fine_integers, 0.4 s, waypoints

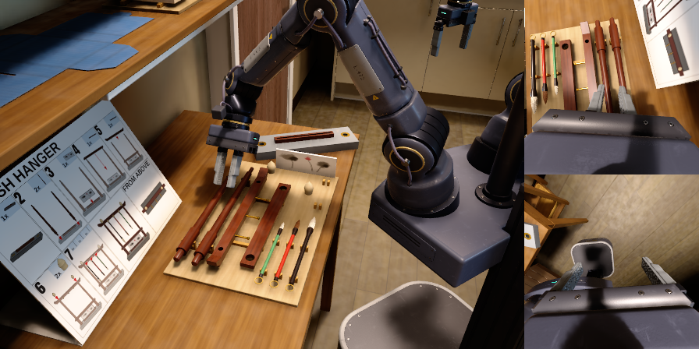R 369 -248 1039, 0 0 -100, 0 -100 0, 110. L 302 521 891, -34 44 -83, 87 48 -10, 26. Base. Camera -481 884 1498, 71 -42 -57, -51 -86 -1
36904,-24841,103945,-31408,-4,24,11000,30241,52134,89099,-13411,-21935,-2800,2562,0,0,0

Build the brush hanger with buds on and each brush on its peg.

36886,-24841,103929,-31409,-1,17,11000,26104,60820,88389,-9765,-21376,-4225,2562,1,-1,0
